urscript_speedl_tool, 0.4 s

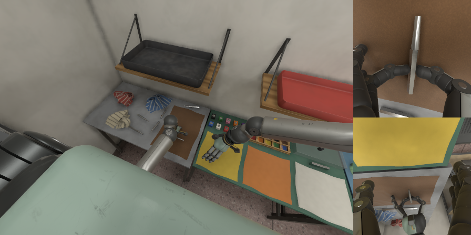R 196 699 287, -32 94 13, -39 0 -92, 126, tips 0 -75 145, 23 74 147, 0 74 147, -23 74 147. L -20 797 405, 5 99 13, -38 14 -91, 8, tips 0 15 129, 23 -78 145, 0 -11 131, -23 -87 142. Base. Head 23 54. Camera 806, 0 82 58, 100 0 0

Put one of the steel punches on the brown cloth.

speedl(in_tool([0.001, 0.000, 0.000, 0.00, 0.00, 0.00]), a=5) # right
rq_move(0) # right
set_thumb([0.000, 0.000, 0.000]) # right
set_index([0.000, 0.000, 0.000]) # right
set_middle([0.000, 0.000, 0.000]) # right
set_ring([0.000, 0.000, 0.000]) # right
speedl(in_tool([0.003, 0.001, 0.004, 0.02, 0.00, 0.00]), a=5) # left
rq_move(255) # left
set_thumb([0.000, 0.000, 0.000]) # left
set_index([0.000, 0.000, 0.000]) # left
set_middle([0.000, 0.004, -0.003]) # left
set_ring([0.000, 0.000, 0.000]) # left
set_base([0.000, 0.000, 0.000])
set_head([0.00, 0.00])
